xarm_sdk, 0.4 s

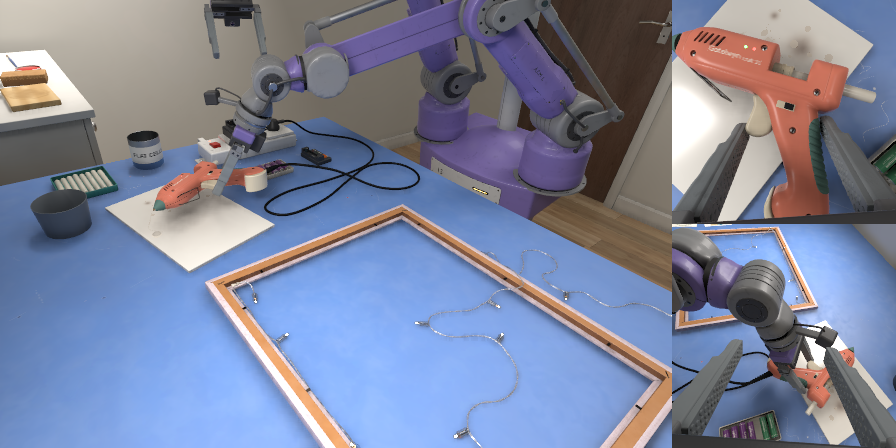R 551 -211 301, 27 75 -60, 95 -33 1, 80. L 640 -160 63, 38 -26 -89, -56 -83 0, 69. Camera 941 599 484, -52 -65 -55, -79 61 4
right.set_servo_cartesian([551.1, -211.2, 301.1, 178.9, -53.0, 71.8])
right.set_gripper_position(850)
left.set_servo_cartesian([640.0, -160.4, 62.9, -180.0, -27.6, -33.9])
left.set_gripper_position(738)

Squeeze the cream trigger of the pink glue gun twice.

right.set_servo_cartesian([550.9, -211.2, 301.2, 178.9, -53.0, 71.8])
left.set_servo_cartesian([660.6, -155.1, 59.5, -179.9, -27.7, -33.9])
left.set_gripper_position(716)
